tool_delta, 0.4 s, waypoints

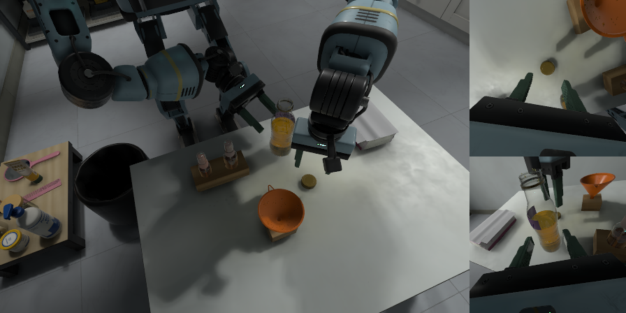R 48 483 444, 64 38 -67, -72 0 -69, 58. L 141 489 307, 0 100 1, -95 0 32, 58. Base. Camera 565, -6 82 57, 100 8 0

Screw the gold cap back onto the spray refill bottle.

R500500500500500500522 L503499508500500501500 B500500500
